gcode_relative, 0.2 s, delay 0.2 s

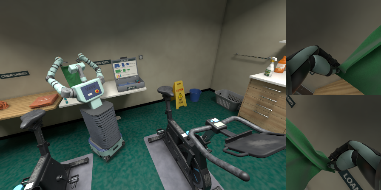R 583 -232 497, 49 -9 -87, 85 -15 50, 0, tips 11 32 104, 18 45 105, 2 45 107. L 641 -1 497, 48 -13 -87, -84 20 -50, 0, tips 11 -31 105, 19 -41 105, 4 -43 106. Base. Camera -1369 655 822, 56 -69 -46, -80 -60 -8

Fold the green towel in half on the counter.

T1 G91 G1 X0.7 Y2.1 Z0.1 A0.0 B0.0 C0.0 S0.0
T2 G91 G1 X0.6 Y2.2 Z-0.3
M100 (base) -1.4 -2.8 -0.6
